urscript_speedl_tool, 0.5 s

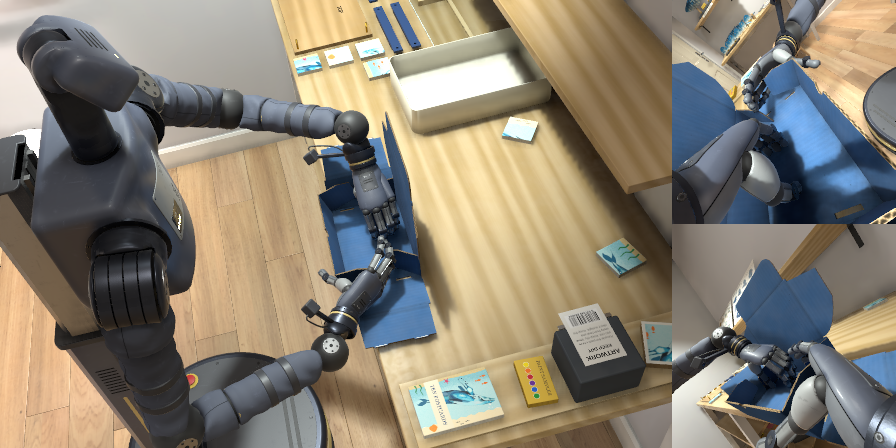R -121 1186 947, -22 15 96, 92 -31 26, 96, tips 16 -24 116, 21 117 117, 4 118 118, -12 119 114, -28 115 94. L -75 1229 1067, 8 100 1, -23 1 97, 55, tips 15 -12 124, 21 -82 125, 4 -82 126, -13 -83 121, -27 -84 109. Base. Camera 2030, -10 75 66, 99 13 0

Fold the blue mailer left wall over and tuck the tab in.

speedl(in_tool([0.044, 0.026, -0.082, 0.00, 0.00, 0.10]), a=5) # right
rq_move(0) # right
set_thumb([-0.002, -0.003, 0.000]) # right
set_index([0.000, 0.000, 0.000]) # right
set_middle([0.000, 0.000, 0.000]) # right
set_ring([-0.002, 0.000, 0.001]) # right
set_little([0.000, 0.000, 0.000]) # right
speedl(in_tool([0.003, 0.002, 0.028, 0.00, 0.00, 0.00]), a=5) # left
rq_move(108) # left
set_thumb([0.000, 0.000, 0.000]) # left
set_index([0.000, 0.000, 0.000]) # left
set_middle([0.000, 0.000, 0.000]) # left
set_ring([0.000, 0.000, 0.000]) # left
set_little([0.000, 0.000, 0.000]) # left
set_base([0.000, 0.000, 0.000])
